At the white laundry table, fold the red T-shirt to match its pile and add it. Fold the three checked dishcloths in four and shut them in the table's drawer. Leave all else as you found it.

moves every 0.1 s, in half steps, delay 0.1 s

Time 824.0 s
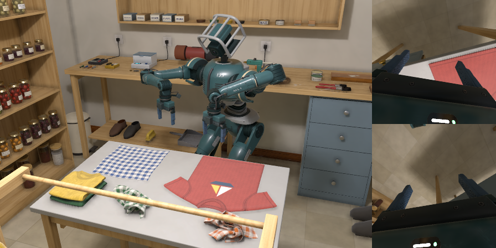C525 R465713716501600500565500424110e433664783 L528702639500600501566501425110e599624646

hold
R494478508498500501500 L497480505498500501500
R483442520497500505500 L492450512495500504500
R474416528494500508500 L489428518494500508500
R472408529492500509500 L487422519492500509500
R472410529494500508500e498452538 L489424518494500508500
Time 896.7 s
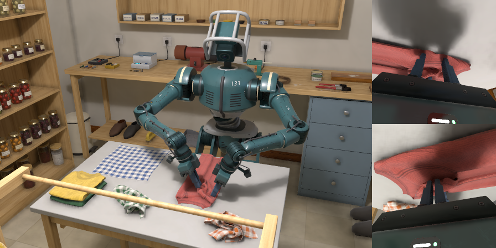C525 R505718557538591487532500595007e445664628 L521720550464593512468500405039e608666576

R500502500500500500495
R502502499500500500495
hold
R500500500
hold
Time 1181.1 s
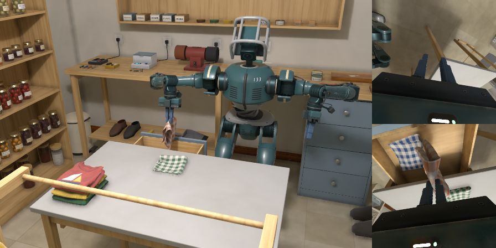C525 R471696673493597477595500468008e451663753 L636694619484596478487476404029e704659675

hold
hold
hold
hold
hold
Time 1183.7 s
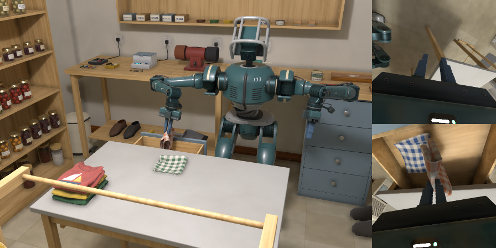C525 R467715674472595484593522469008e451667752 L636694619484596478487476404029e704659675

R504542499508502525500
R506542498508500525500e503512458
R513540494508500522500e504514455
R521538490507500520500e508524448
R529536491507500515500
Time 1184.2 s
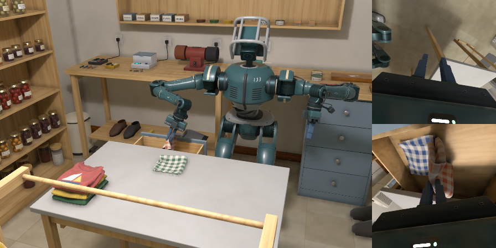C525 R470724673455588490586541471008e452672740 L636694619484596478487476404029e704659675

R533532490505500509500
R536530487503502503500
R538528486504502499500
R540530485505500493500
R538534486505500490500
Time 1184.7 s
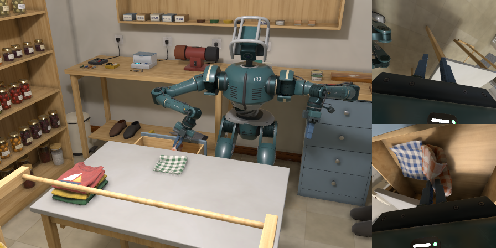C525 R480734669453588494586544472008e456679729 L636694619484596478487476404029e704659675

R535538489504500489500
R533538490504500486500
R531536490504500483500
R525534489504502483500
R519528492501502486500
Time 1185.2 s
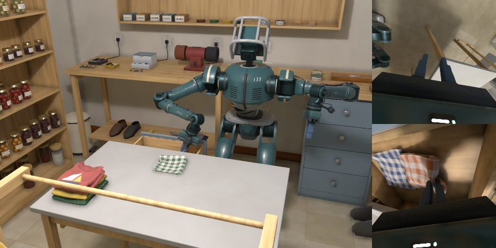C525 R488743667465594498590533473008e459684724 L636694619484596478487476404029e704659675

R515522493500502487500
hold
R502504499500500497500
hold
hold
R507504499499500496500
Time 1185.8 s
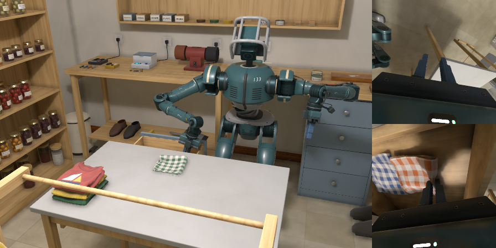C525 R489745666469595498592529472008e459685724 L636694619484596478487476404029e704659675

R515510496499500493500
R516514494498500491500
R512514495496500493510
R506510498498500494500
hold
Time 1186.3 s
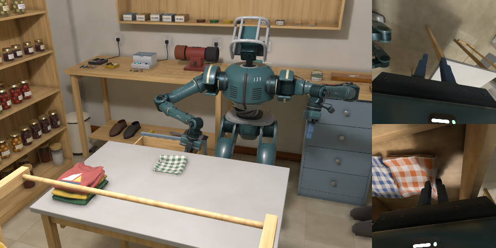C525 R492748665476597496593522472018e459687725 L636694619484596478487476404029e704659675

R500500500
R500498500500500500508
R500498500499500498500
R500496500499500496500
R503490500498500494500
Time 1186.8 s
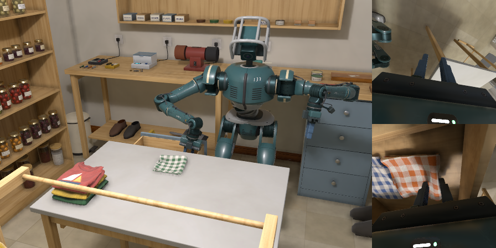C525 R492748665477597496594521472026e459686726 L636694619484596478487476404029e704659675

R507478499498500491504e492484506
R510464499498502488500
R508454501500504487500
R504454502501504489500
R500460503501502492504
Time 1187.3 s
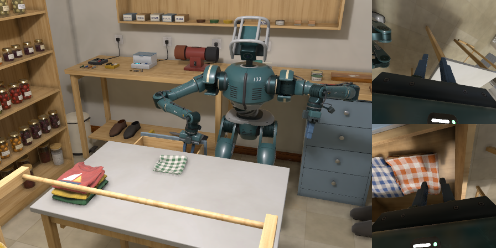C525 R494738665487599495595511469034e457682727 L636694619484596478487476404029e704659675

R500454503499502493500
R500444503499502493503
R498434501501502492500
R497426500499500493500
R497424500499500493500
